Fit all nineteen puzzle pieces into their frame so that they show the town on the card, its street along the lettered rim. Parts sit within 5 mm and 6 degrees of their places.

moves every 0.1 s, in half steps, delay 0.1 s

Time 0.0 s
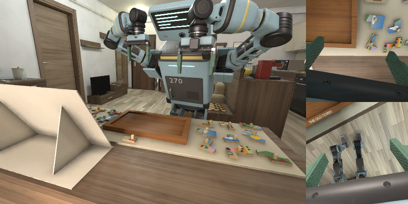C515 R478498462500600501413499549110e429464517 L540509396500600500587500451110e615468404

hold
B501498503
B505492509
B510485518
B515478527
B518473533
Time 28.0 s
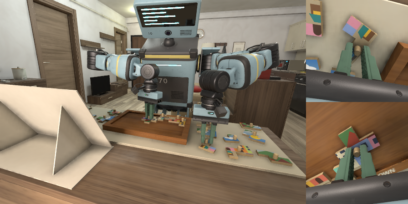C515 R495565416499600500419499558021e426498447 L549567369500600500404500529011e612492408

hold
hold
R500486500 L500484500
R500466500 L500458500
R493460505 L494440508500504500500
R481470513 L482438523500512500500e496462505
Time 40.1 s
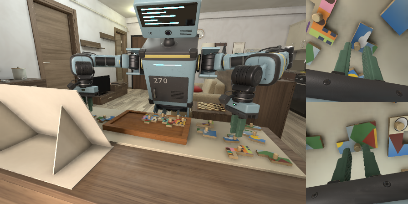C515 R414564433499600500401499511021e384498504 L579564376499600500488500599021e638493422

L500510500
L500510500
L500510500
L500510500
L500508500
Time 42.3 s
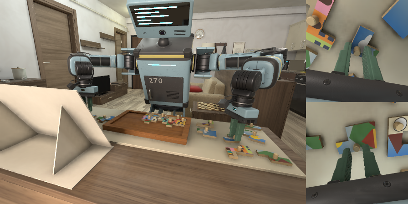C515 R414564433499600500401499511021e377498500 L578567376498600500488500599021e635494425

hold
L500500500500500500479
hold
hold
hold
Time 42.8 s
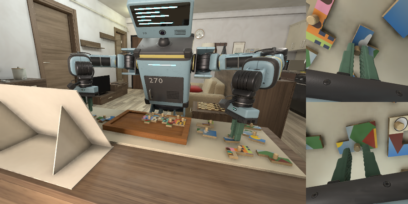C515 R414564433499600500401499511021e377498501 L579567376498600500488500599011e635494425

L500498500
L500476500
L497452501
L483442503
L465444508501502498500
L437458512501504498500
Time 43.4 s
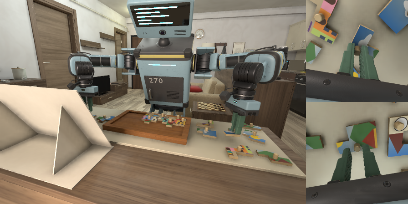C515 R414563434499600500401499511021e377498501 L576558377498600500489500599011e634490425

L414478516500506500500e449480462
L397488521500506500500e435480455
L387492523500506500500e424480455
L386496525500506500500
L386494525500506500500
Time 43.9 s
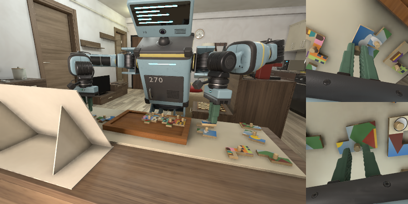C515 R414564434499600500401499511021e376499501 L551553382499600500494500600011e617486413

L385492522500508500500
L387500523500508500500
L385498522500506500500e397490475
L384500524500506500500
L384502524499506502500
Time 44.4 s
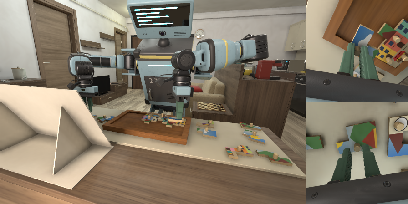C515 R414563433499600500401499511021e377498501 L520551387500600501500499600011e590484405

L384504524499506502500
L385504522500508500500
L384506524500508500500
L384506524497506501500e388508520
L389508524497506501500e391508528
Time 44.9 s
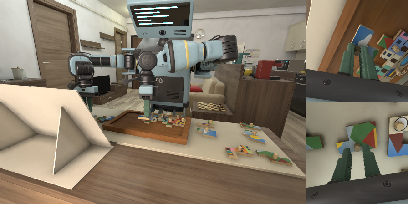C515 R414564433499600500401499511021e377498500 L488552394500600501506499600011e559487407

L399508520499506502500
L414508516500506500500
L439512511
L458520509499502502500
L479526503
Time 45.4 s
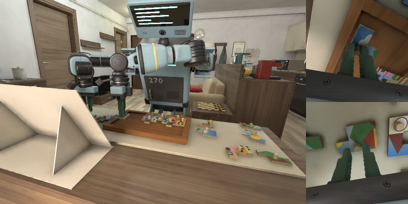C515 R414564434499600500401499511021e377498501 L465555398501600501511499599011e538491414

L494530499
L499522497
L501508498
hold
hold
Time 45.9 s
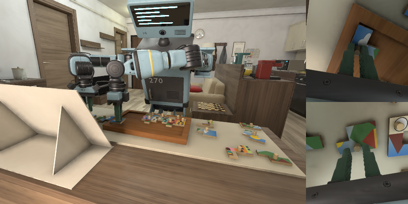C515 R414564433499600500401499511021e377498501 L463560398500600500511500599011e537494415

hold
R500504500 L500502500503504504500
R498508499 L500504500505506507500
R498512499 L500506500507506508500
R500512500 L500506500507506508500
R500510500 L501508498
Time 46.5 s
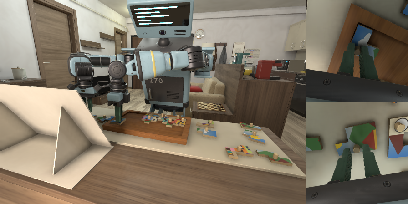C515 R413565433499600500401499511021e377499500 L463561398495600504515496599011e540496413

R500510500 L500510500501502503500
R500510500 L499510502
R500510500 L500510500
L500510500
L500510500
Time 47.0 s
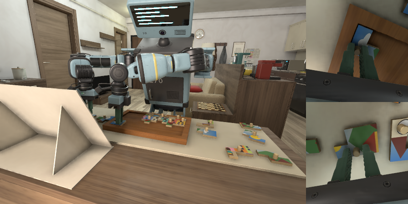C515 R413568433499600500401499511021e377500500 L463563398493600505517496599011e541497413

L500512500
L500500500
hold
hold
hold
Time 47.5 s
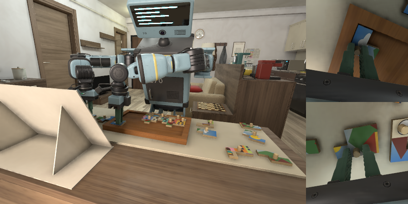C515 R413568433499600500401499511021e377500500 L463563398493600505517496599011e541497413

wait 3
L500496500
L500494500
L500494500501500498500
L500498500500500496500
L497502501
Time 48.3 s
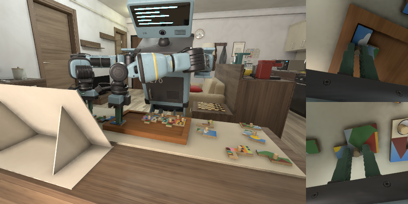C515 R413568433499600500401499511021e377500500 L464563398494600506517495598011e540497413

L498508499
L501510498
L502510501
L502512501
L502514501
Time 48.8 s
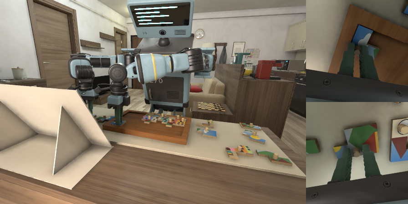C515 R413568434499600500401499511021e377500500 L463564398495600505517496599011e540497413

L500500500
hold
hold
hold
hold
hold
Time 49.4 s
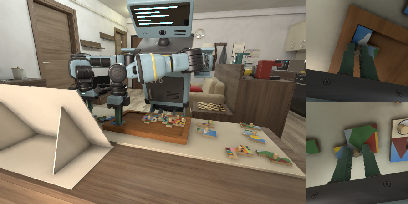C515 R413568433499600500401499511021e377500500 L463563398495600505517496599011e539497413

L500498500
L500496500
L500494500501500498500
L502496501500500496500
L502502501500500496500
L500506500
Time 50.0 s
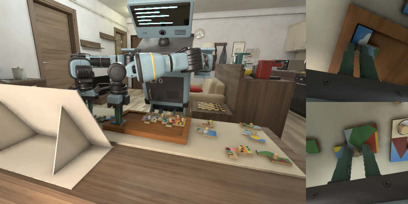C515 R413568433499600500401499511021e377500500 L463563398498600505516495599011e538497414

L500510500
L500510500
L500512500
L500516500
L500518500
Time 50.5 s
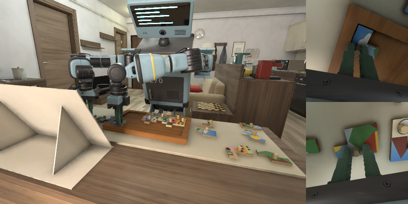C515 R414568434499600500401499511021e377500500 L464564398497600505516495599011e538497414

L498500499
hold
hold
hold
hold
